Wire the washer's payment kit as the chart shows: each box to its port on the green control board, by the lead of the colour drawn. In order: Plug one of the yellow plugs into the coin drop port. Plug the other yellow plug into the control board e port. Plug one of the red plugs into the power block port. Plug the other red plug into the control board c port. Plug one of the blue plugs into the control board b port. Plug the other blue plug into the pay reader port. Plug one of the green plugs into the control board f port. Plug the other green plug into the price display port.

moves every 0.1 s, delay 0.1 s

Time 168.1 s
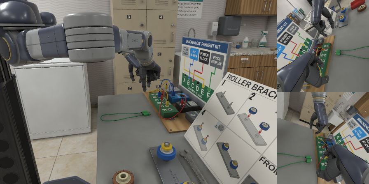C520 R510562441503600499535500594025t515519624i515575626m506543574r490541566l479540559e475503342 L500568486506600508423500564019t515477625i515430625m507456574r490459566l478461560e422539550

R496518505496484483500e503503503 L501516495511520489500
R496518505498484483500e502503503 L502517496510520488500
R496518504499484484500e501508501 L501517496508520487500
R496518504499484484500 L501517497508520487500
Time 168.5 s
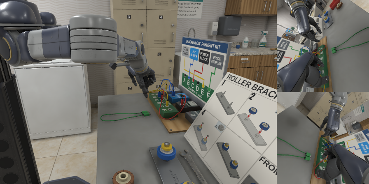C520 R510570443529596497511500599025t515519624i515575626m506543574r490541566l479540559e477504344 L501575485527595517446500584019t515477625i515430625m507456574r490459566l478461560e420542549

R497519503500485483500 L501517497507520486500
R497520503501485483500 L501517497505520486500
R497520504502486484500 L501514498504518487500e486508501
R496521505503488486500 L501512499503515489500
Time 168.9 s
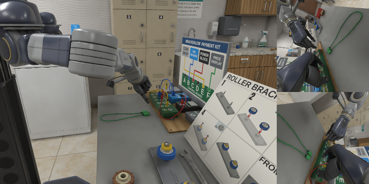C520 R510578445552585506487500599025t515519624i515575626m506543574r490541566l479540559e476511343 L503582483551585514474500596019t515477625i515430625m507456574r490459566l478461560e413547549

R496524506503492487500 L501509499502511492500
R496525507503495488500 L500506499501507495500
R495522508503497490500
R495518507502499492500 L499500500500501499500
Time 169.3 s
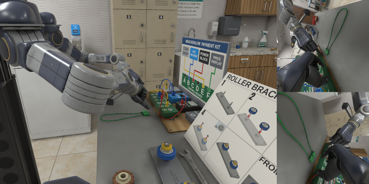C520 R509588448565574516476500597025t515519624i515575626m506543574r490541566l479540559e473528341 L504586483561579508488500599019t515477625i515430625m507456574r490459566l478461560e410550549

R497514505501500495500
R498509503501500497500
R499504501 L499500500
R499500500500501499500
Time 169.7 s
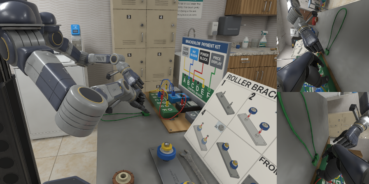C520 R508594451570569518476500597025t515519624i515575626m506543574r490541566l479540559e467542341 L504586483562578507488500599019t515477625i515430625m507456574r490459566l478461560e409550549

hold
R499499500500500500500
hold
hold
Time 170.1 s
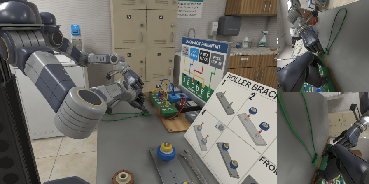C520 R509593451571569517476500597025t515519624i515575626m506543574r490541566l479540559e467543342 L504586483562578507488500599019t515477625i515430625m507456574r490459566l478461560e409550549

R495502495500499499500
R492505490500498498500
R490507487501498498500
R490508488501498498500
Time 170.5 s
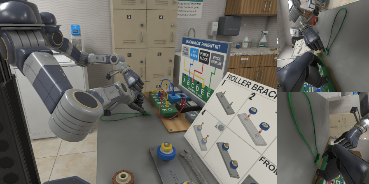C520 R507595448572567519474500597025t515519624i515575626m506543574r490541566l479540559e465544340 L504586483562578507488500599019t515477625i515430625m507456574r490459566l478461560e409550549

R493509493
R497509497
R500508497
R500506496
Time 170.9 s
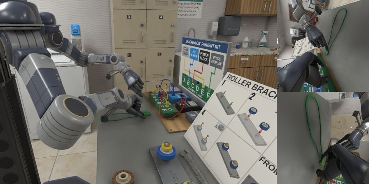C520 R504599445572566520473500596025t515519624i515575626m506543574r490541566l479540559e460546337 L504586483562578507488500599019t515477625i515430625m507456574r490459566l478461560e409550549

R501503493
R502501490
R503500488
R503499489
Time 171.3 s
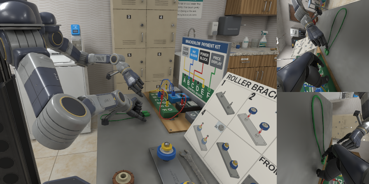C520 R505600442572566520473500596025t515519624i515575626m506543574r490541566l479540559e459545335 L504586483562578507488500599019t515477625i515430625m507456574r490459566l478461560e409550549

R502497491
R501494494
R501491499500499500500
R502488504500497500500
